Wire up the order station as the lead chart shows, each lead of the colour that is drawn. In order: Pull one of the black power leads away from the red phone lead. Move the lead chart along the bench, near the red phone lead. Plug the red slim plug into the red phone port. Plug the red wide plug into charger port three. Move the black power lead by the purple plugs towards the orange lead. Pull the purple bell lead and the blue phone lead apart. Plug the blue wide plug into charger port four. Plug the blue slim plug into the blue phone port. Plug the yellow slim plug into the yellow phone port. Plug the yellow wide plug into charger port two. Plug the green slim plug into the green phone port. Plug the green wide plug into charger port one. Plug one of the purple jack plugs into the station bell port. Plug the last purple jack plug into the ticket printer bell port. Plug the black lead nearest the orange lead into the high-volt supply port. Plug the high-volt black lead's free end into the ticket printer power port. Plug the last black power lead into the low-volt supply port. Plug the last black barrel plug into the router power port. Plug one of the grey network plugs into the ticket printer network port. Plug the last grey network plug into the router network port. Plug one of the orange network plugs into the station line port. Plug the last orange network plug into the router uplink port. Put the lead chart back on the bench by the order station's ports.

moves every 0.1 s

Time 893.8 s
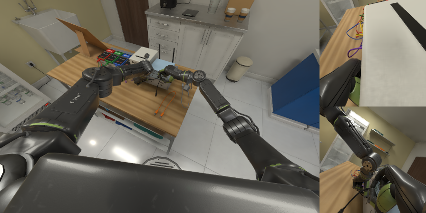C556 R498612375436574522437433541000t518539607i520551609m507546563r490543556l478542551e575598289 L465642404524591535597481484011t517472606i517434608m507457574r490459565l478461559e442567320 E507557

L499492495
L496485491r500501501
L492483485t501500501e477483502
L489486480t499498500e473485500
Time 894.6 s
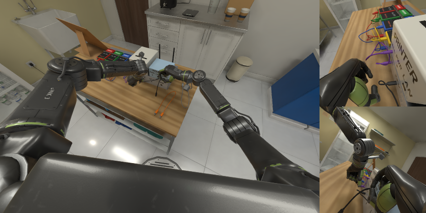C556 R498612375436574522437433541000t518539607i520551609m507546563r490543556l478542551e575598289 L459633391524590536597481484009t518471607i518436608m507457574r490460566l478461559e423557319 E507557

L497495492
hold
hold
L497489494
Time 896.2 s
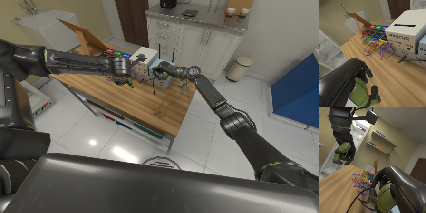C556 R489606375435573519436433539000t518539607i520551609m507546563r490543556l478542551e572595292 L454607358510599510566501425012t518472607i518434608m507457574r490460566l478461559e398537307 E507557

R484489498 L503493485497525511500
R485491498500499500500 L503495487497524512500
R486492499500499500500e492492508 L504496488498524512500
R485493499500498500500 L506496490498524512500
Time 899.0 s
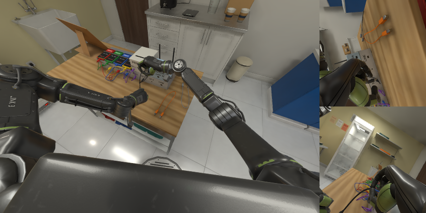C556 R471599375434573516434433535000t518539607i520551609m507546563r490543556l478542551e560589299 L464624353460556572409484462012t518473607i518434608m507457574r490460566l478461559e396554306 E507557

L504499508503501501500i500499500
L508500518506502503500
L510500522506502504500
L508500521505501504500
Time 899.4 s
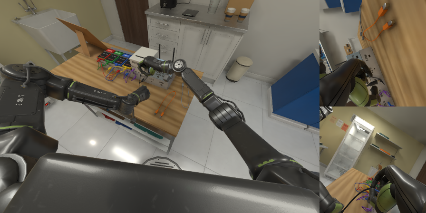C556 R471599375434573516434433535000t518539607i520551609m507546563r490543556l478542551e560589299 L467625361459549577409483463013t518473607i517433608m507457574r490460566l478461559e399555308 E507557

L504499517504501502500
L500499513
L497499509e501496501
L497499507
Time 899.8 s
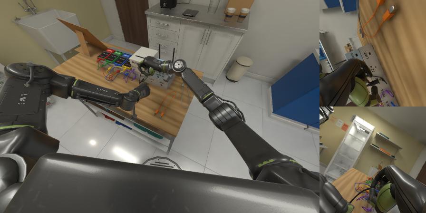C556 R471600375434574516434433535000t518539607i520551609m507546563r490543556l478542551e560589299 L467625366459547579409483463013t518473607i517433608m507457574r490460566l478461559e401555309 E507557

L499499504
hold
hold
L501498499
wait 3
L500498500t499495500i500505500
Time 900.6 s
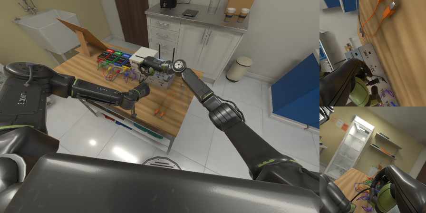C556 R471600375434573516434433535000t518539607i520551609m507546563r490543556l478542551e560589299 L466625367459547578409483463013t518473607i517433608m507457574r490460566l478461559e401555309 E507557

hold
L500499499t500496500i501505500
Li501505500
Li501505500
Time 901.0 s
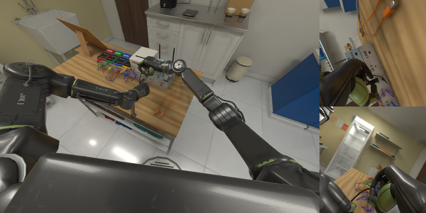C556 R471600375434573516434433535000t518539607i520551609m507546563r490543556l478542551e560589299 L466625368459547578409483463005t517468607i518439608m507457574r490460566l478461559e401555309 E507557

Lt500499500i500505500
Lt500497500i500505500
Lt500496500i500505500
Lt500500499i500501499
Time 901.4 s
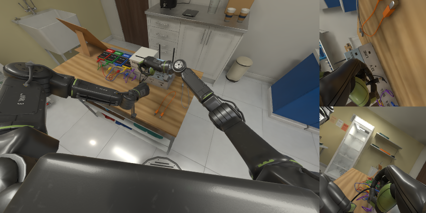C556 R471600375434573516434433535000t518539607i520551609m507546563r490543556l478542551e560589299 L466625368459547578409483463001t517466607i518444609m507457574r490460566l478461559e401555309 E507557

Lt501497497i501503497m500500499r500500499
Lt501495496i502506496m500500497r500500497l501500497
Lt500493496i501506496
Lt500493497i501507497m500500497r500500497
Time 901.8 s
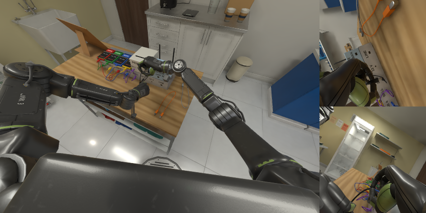C556 R471600375434573516434433535000t518539607i520551609m507546563r490543556l478542551e560589299 L466625368459547578409483463000t518466606i519445607m507457571r490460563l479461557e401555309 E507557

Lm500500497r500500497l501499497
Lm500500497
Lm500500497r500500497
Lm500500497r500499497l500500498
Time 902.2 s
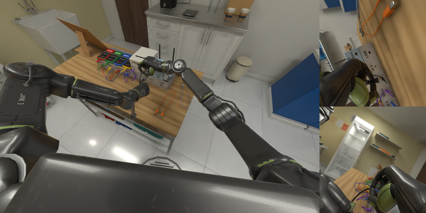C556 R471600375434573516434433535000t518539607i520551609m507546563r490543556l478542551e560589299 L466625368459547578409483463000t517465606i519445608m507456568r490460560l479460554e401555309 E507557

Lt501492496i501509495m500500497
Lt502485492i503514491m500499498l500499499
Lt503480488i504518487m500499498r500499499l500499499
Li504518487
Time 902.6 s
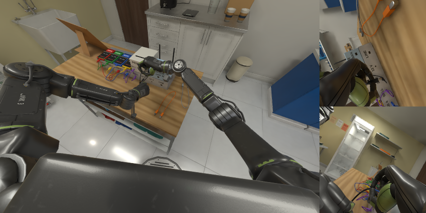C556 R471600375434573516434433535000t518539607i520551609m507546563r490543556l478542551e560589299 L466625368459547578409483463000t517465605i519445607m507456565r490459558l479459552e401555309 E507557

Lt503480488i504519487m500499498r500499499l500499499
Lr499499499
Lr499499499l500499499
Rt501510494
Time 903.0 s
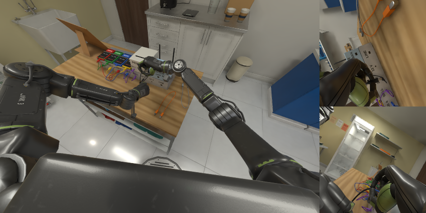C556 R471600375434573516434433535000t518539607i520551609m507546563r490543556l478542551e560589299 L466625368459547578409483463000t517464605i519445608m507455563r490458557l478458551e401555309 E507557

Rt500505496i500496495m500499502r500499502l501499502
Rt500495499i499509498m500498507r500498506l502497504
Rt500487500i498517499m500499506r500499506l500498505
Rt500485502i498518501r500498507l500498507
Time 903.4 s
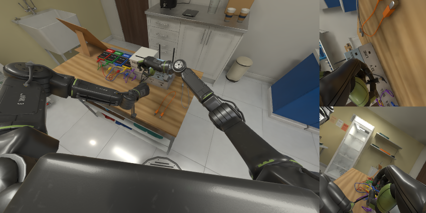C556 R471600375434573516434433535008t518531606i518563607m507544569r490541561l479540555e560589299 L466625368459547578409483463000t517464605i519445608m507455563r490458557l478458551e401555309 E507557

Rt499490502i498511501m500500502r500499505
Rt499496500i499503500m500500505r500499503
Rr500500502
R502497498t500500499
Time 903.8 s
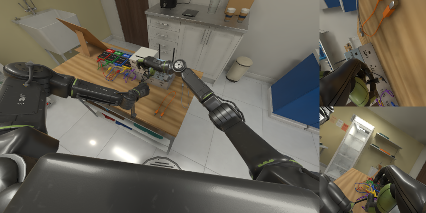C556 R471600375434573516434433535018t517524607i517570608m507544574r490540566l479539559e560589299 L466625368459547578409483463000t517464605i519445608m507455563r490458557l478458551e401555309 E507557

R506493497
R511488496
R514485496
R513485495 Li504519486r500499499
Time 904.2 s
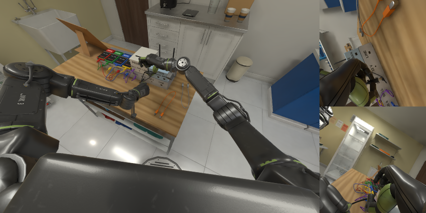C556 R475595374434573516434433536017t517524606i517569608m507544574r490540566l479539559e564589299 L466625368459547578409483463000t517464605i519445608m507455563r490458556l478458551e401555309 E507557

R512486496
R510488496
R506492497
hold
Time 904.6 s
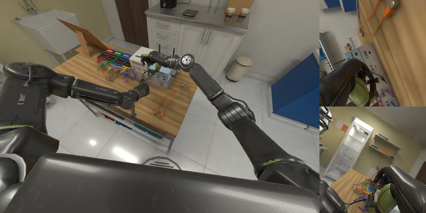C556 R478591373434573516434433536017t517524606i517569608m507544574r490540566l479539559e568588299 L466625368459547579409483463000t517464605i519445608m507455563r490457556l478458551e401555309 E507557

R501499499
hold
R502499499
R507502500501501501500
R512505501 L501498499
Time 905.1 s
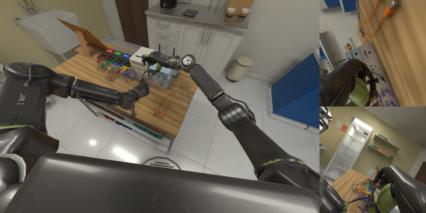C556 R480592374434573517435433536017t517524606i517569608m507544574r490540566l479539559e569588298 L466625368459547578409483463000t517464605i519445608m507455563r490457556l478458551e401555309 E507557

R515508502501501502500 L500494498496500497500
R516510503501502502500 L498490498491500494500
R517511503501503502500 L496486497485500490500
R518512504501502502500 L495483496481499486500
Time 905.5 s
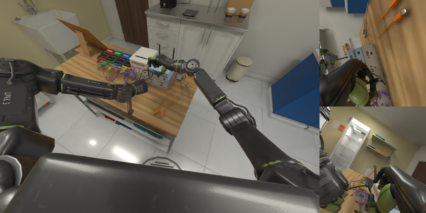C556 R487597376432571520438431537017t517524606i517569608m507544574r490540566l479539559e571592295 L465621367466563569407487465000t517464605i519445608m507455563r490457556l478458551e396550306 E507557

R517513505 L494480496479499484500
R513514504501501501500 L494480496478500484500t504480489e489464488
R510512504 L495482497480499485500e498463493
R509511503 L496484497482498486500e507459497
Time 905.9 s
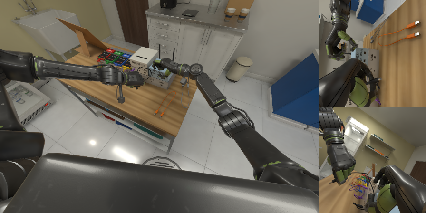C556 R492603378431570521439429536017t517524606i517569608m507544574r490540566l479539559e570594294 L463615364483587546406499466000t518464606i519445608m507455563r490457556l478458551e391536301 E507557

R508509503 L496486498484497488500e514457500
R506508502 L495487500488496490500e514466500
R505506501 L495490500491495492500e507483499
R504505501 L495492500492494493500e495501496
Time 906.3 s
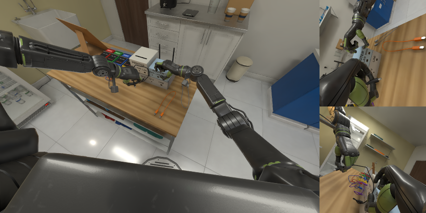C556 R494607380431570521439429536017t517524606i517569608m507544574r490540566l479539559e569595293 L460610364494595530409507460000t518464606i519445608m507455563r490457556l478458551e394522300 E507557

R504504501 L496492499491495493500
R504505502 L494491500490491491500e481523491
R505507502 L490487502490484489500e481520488
R504505501 L486486505492478490500e484515488
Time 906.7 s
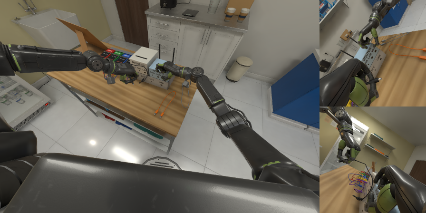C556 R496610381432570521439429536017t517524606i517569608m507544574r490540566l479539559e568595294 L457606365504599517419513443000t518464606i519445608m507455563r490457556l478458551e388530295 E507557

R504503500 L486489507494475492500e488511490
R503501500 L487491508497473494500e491513493
L487492509498472496500e492515494
L487493509498471497500e496513498
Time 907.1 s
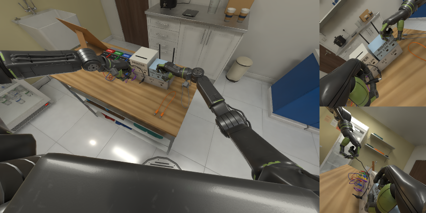C556 R497610382431570521439429536017t517524606i517569608m507544574r490540566l479539559e568595294 L451602369507599514450515415000t518464606i519445608m507455563r490457556l478458551e382535291 E507557

L487495509499471497500i505520485
L488495509499471496500
L488497509499471496500
R501499498 L489499508498472496500
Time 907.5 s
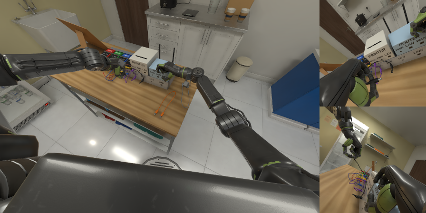C556 R497610382432570521439429536017t517524606i517569608m507544574r490540566l479539559e568595294 L445601374507599514491515402000t518464606i519445608m507455563r490457556l478458551e383538292 E507557

L490500508498472496500
L490500508498472497500e511498513
L490501508499472497500e514497515
L490502507499472497500e514500515
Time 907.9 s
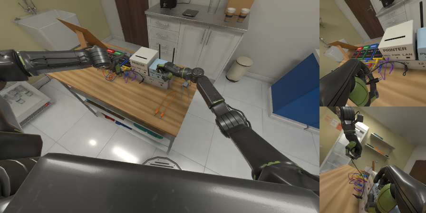C556 R497611381432570521439429537017t517524606i517569608m507544574r490540566l479539559e568595294 L440603378507599514533511406000t518464606i519445608m507455563r490457556l478458551e387538297 E507557

L489504507498472497500e516501516
L490504507498472496500e517501516
L490506507498472496500e518503516
L493504505499478498500
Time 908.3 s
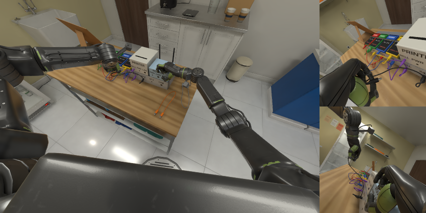C556 R497611381432570521439429537017t517524606i517569608m507544574r490540566l479539559e568595294 L435605381507599514569505427000t518464606i519445608m507455563r490457556l478458551e393539303 E507557

hold
L500499499500498500500
hold
hold
